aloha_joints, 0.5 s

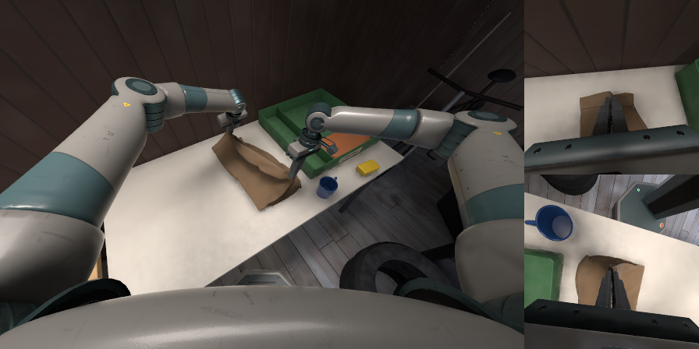R joints 78 37 -94 107 87 -75 33, 538 -124 150, -11 18 -98, -57 79 21, 4. L joints 87 10 -119 55 -106 60 92, 845 167 113, 38 25 -89, 57 -82 1, 5. Torso joints 794. Base. Head 0 54. Camera 130 -1 729, 58 0 -82, 0 -100 0
[1.510, 0.175, -2.080, 0.965, -1.848, 1.056, 1.612, 0.04, 1.369, 0.652, -1.633, 1.874, 1.525, -1.314, 0.583, 0.03, 0.794, 0.000, 0.000, 0.000, -0.001, 0.950]

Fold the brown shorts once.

[1.416, 0.067, -2.100, 0.781, -1.897, 1.003, 1.607, 0.00, 1.273, 0.682, -1.640, 1.710, 1.545, -1.232, 0.371, 0.05, 0.794, 0.000, 0.000, 0.000, -0.001, 0.950]
